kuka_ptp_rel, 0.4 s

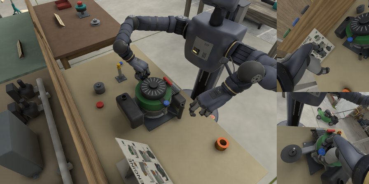R joints 100 35 -92 80 134 -90 -80, 500 -115 954, 0 -1 -100, -61 79 0, 20, tips 14 29 124, 23 64 125, 6 65 125, -10 40 62, -21 40 56. L joints 123 67 -95 102 100 -75 13, 521 300 1072, 0 0 -100, -91 42 0, 58, tips 15 -10 125, 24 -83 126, 6 -83 125, -10 -40 66, -22 -39 60. Torso joints 568. Base. Camera 932 451 1639, -37 -53 -76, -78 62 -4

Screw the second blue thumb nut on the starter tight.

R: PTP_REL {A1 7.38, A2 12.09, A3 -7.58, A4 20.01, A5 -12.69, A6 28.49, A7 44.53}
R: GRIP(5.4)
R: SET_thumb({thumb_x 1.6, thumb_y 5.1, thumb_z -1.1})
R: SET_index({index_x -0.1, index_y -1.5, index_z -0.9})
R: SET_middle({middle_x -0.1, middle_y -2.2, middle_z -0.2})
R: SET_ring({ring_x 0.1, ring_y 0.0, ring_z -2.6})
R: SET_little({little_x -0.6, little_y 0.0, little_z -1.5})
L: PTP_REL {A1 -0.07, A2 0.04, A3 -0.04, A4 0.03, A5 -0.04, A6 0.08, A7 -0.01}
